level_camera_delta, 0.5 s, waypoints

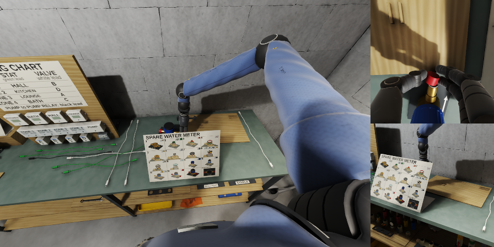R -9 775 655, 0 100 0, -5 0 -100, 21, tips 0 -23 176, 15 17 176, -15 24 178. Base. Head -16 46. Camera 822, 0 72 69, 100 0 0

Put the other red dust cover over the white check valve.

R493506495500479500485t500505498i500500500m500490497 B500500500 E501500
